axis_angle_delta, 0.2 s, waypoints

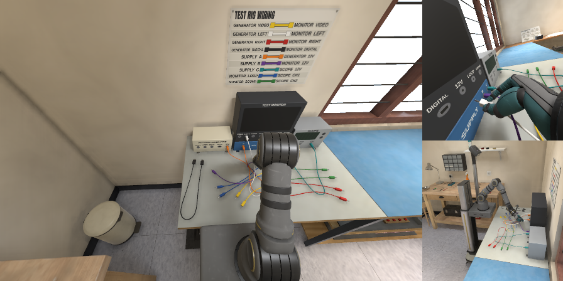R 561 -220 111, 87 -8 -48, -9 -100 0, 1, tips 12 30 105, 13 48 106, 6 37 53. Base. Head -3 45. Camera 21 154 718, 71 -4 -71, -5 -100 0

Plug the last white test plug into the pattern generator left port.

position: 0.1 1.0 3.0; gripper: 0.1; thumb: 0.2 2.0 -0.8; index: 0.4 -2.1 -0.9; middle: 0.0 0.0 0.1
base: 0.0 0.0 0.0
head: -0.1 0.0
